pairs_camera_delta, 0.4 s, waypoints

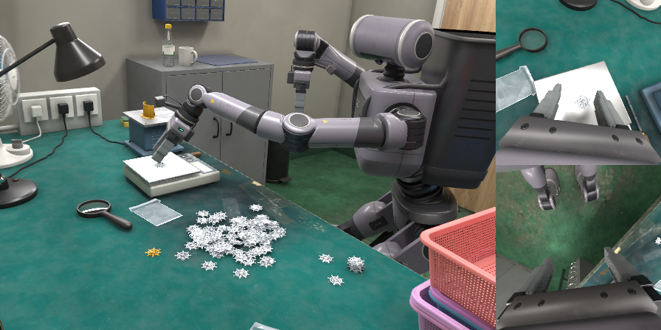R 164 -183 1396, -6 93 37, -13 36 -92, 94. L -258 -35 1256, -63 75 21, -15 -39 91, 62. Camera 1300, 5 -93 -37

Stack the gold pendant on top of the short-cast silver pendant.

R: position x=+0 y=+0 z=+0 | L: position x=+23 y=+39 z=-137 rotation rx=+0.5 ry=-6.3 rz=-2.5
